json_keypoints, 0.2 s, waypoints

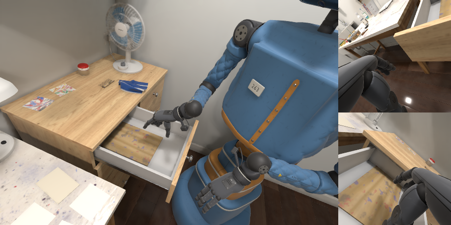R 437 -213 782, 13 -11 -99, 74 -65 17, 68, tips 17 -11 122, 29 104 124, 6 44 75, -13 40 68. L 337 133 739, 0 0 -100, -100 0 0, 96, tips 17 13 122, 29 -106 123, 6 -107 125, -18 -107 121. Camera 702 289 1366, -41 -66 -63, -90 41 16
{"right": {"points": [421.4, -199.8, 900.6, 404.2, -184.7, 774.8, 469.5, -242.0, 790.0], "thumb": [17.1, -11.0, 122.1], "index": [28.8, 103.7, 123.7], "middle": [5.6, 43.9, 75.2], "ring": [-13.1, 40.1, 68.2]}, "left": {"points": [337.0, 132.7, 858.9, 278.7, 132.8, 739.0, 394.7, 132.9, 738.8], "thumb": [16.9, 12.6, 122.0], "index": [29.1, -106.0, 123.5], "middle": [5.6, -106.9, 124.6], "ring": [-18.0, -107.0, 121.0]}}

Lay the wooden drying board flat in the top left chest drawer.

{"right": {"points": [431.8, -226.5, 920.7, 422.2, -218.3, 796.9, 471.4, -261.3, 807.9], "thumb": [17.1, 5.0, 120.1], "index": [27.8, 86.7, 121.7], "middle": [5.6, 44.2, 75.4], "ring": [-13.0, 39.8, 67.4]}, "left": {"points": [336.8, 132.3, 859.1, 278.7, 132.4, 739.2, 394.7, 132.5, 739.1]}}
